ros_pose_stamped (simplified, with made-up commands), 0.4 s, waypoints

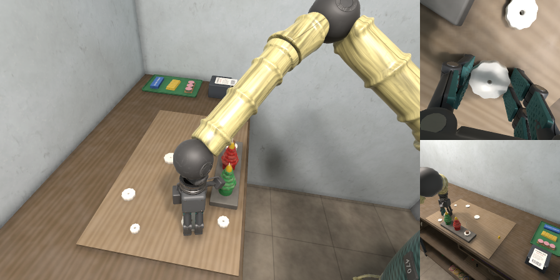R 687 63 29, 0 1 -100, -53 85 0, 55. Camera 519 374 607, 30 -71 -64, -90 -43 5
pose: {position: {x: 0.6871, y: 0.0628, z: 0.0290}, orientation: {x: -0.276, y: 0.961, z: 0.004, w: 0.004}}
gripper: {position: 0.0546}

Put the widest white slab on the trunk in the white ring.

pose: {position: {x: 0.6872, y: 0.0617, z: 0.0380}, orientation: {x: -0.276, y: 0.961, z: 0.004, w: 0.004}}
gripper: {position: 0.0448}
